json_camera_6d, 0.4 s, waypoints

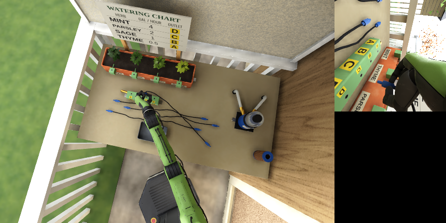R -128 -115 1154, 27 -74 61, -95 -29 6, 2, tips 18 33 107, 18 55 109, 7 45 62, -10 43 55. Base. Camera 1234, -1 -16 -99
{"arm": {"position": [-0.128, -0.115, 1.154], "rotation": [-0.136, 0.599, 0.789, -0.954, -0.294, 0.059], "gripper": 0.002, "thumb": [0.018, 0.033, 0.107], "index": [0.018, 0.055, 0.109], "middle": [0.007, 0.045, 0.062], "ring": [-0.010, 0.043, 0.055]}, "base": [0.000, 0.000, 0.000]}

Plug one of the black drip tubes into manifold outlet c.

{"arm": {"position": [-0.129, -0.114, 1.156], "rotation": [-0.136, 0.600, 0.789, -0.954, -0.294, 0.059], "gripper": 0.000, "thumb": [0.017, 0.036, 0.105], "index": [0.021, 0.043, 0.102], "middle": [0.007, 0.045, 0.063], "ring": [-0.010, 0.043, 0.055]}, "base": [0.000, 0.000, 0.000]}
